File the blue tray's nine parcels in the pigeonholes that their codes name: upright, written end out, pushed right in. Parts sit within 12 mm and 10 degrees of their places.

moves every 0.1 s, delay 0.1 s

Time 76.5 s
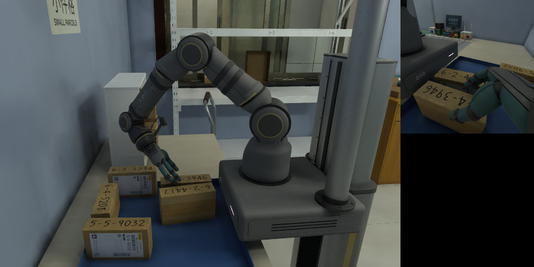C520 R482607445564576508512500401054t513506605i518572606m504572605e496517446

R501518501500501500500e491511496
R500517501
R500516501
R500516501500501501500e492510498
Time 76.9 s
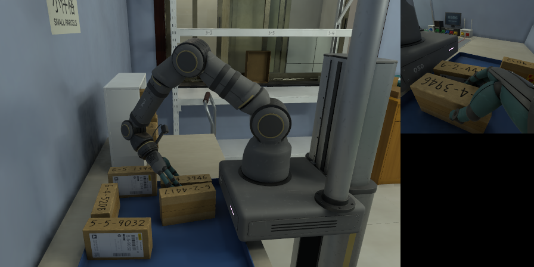C520 R482612445564576507511500401053t513506605i518572606m504572605e494520445

R500515500e492510496
R500513500t500502499i500499499m500497500e492509494
R500510500500500500500t500504499i500497499m500495500
Rt500505500i500496500m500495500
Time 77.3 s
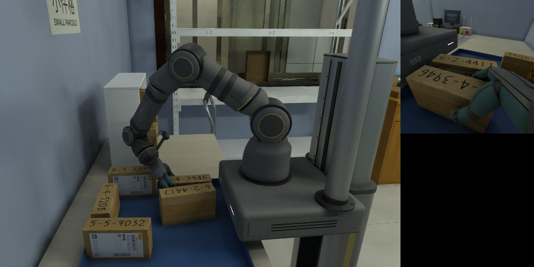C520 R482617445564577506510500401051t513507604i518571605m504571605e492523444

Rt500506500i500494500m500501500
hold
R500500500t499500500i500499500m500499500
Rt500509499i500494499m500495499
Rt501518497i500488499m500492499
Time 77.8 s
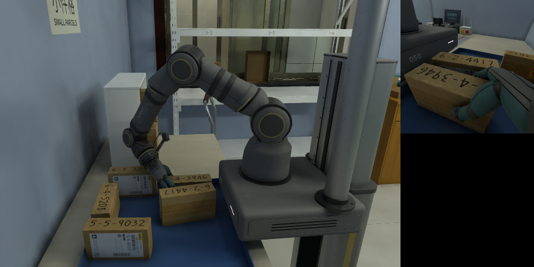C520 R482618445564576507510500401045t513511604i518568605m504570605e491524444

Rt502525495i499484498m500491499
hold
Rt502525494i499483497m500491498
R499492500
R499478500
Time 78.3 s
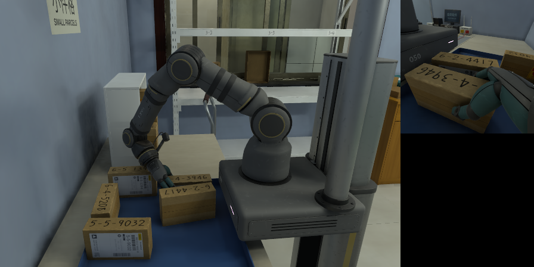C520 R482618445564576506510500401040t513513604i517566605m503567605e491524444

R500462500
R500449500
R500441501500503500500
R500436501500508499500
